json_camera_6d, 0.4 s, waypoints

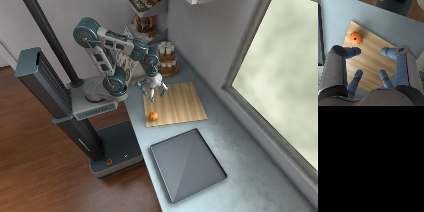R -32 -75 967, 2 62 78, 14 -78 62, 80, tips 0 -50 157, 49 0 158, 0 49 157, -49 0 158. Base. Camera 1683, -2 -63 -78
{"arm": {"position": [-0.032, -0.075, 0.967], "rotation": [-0.990, -0.097, 0.099, 0.138, -0.775, 0.616], "gripper": 0.080, "thumb": [0.000, -0.050, 0.157], "index": [0.049, 0.000, 0.158], "middle": [0.000, 0.049, 0.157], "ring": [-0.049, 0.000, 0.158]}, "base": [0.000, 0.000, 0.000]}

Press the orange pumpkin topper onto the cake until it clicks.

{"arm": {"position": [-0.038, 0.003, 0.932], "rotation": [-0.990, -0.098, 0.102, 0.140, -0.771, 0.621], "gripper": 0.080, "thumb": [0.000, -0.049, 0.158], "index": [0.050, 0.000, 0.158], "middle": [0.000, 0.050, 0.158], "ring": [-0.050, 0.000, 0.158]}, "base": [0.000, 0.000, 0.000]}
